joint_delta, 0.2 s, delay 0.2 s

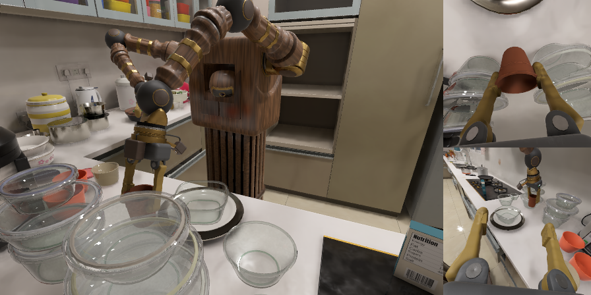R joints 126 58 17 143 104 -36 -21, 366 -112 243, 50 85 -15, 85 -52 -13, 100. L joints 118 -8 5 68 -16 -27 30, 657 160 141, 38 5 -92, -13 99 0, 57. Torso joints 431. Camera 900 533 421, -76 -53 -38, -56 83 -2

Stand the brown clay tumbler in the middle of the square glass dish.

R500500500501501500499500 L516501502522499507497487
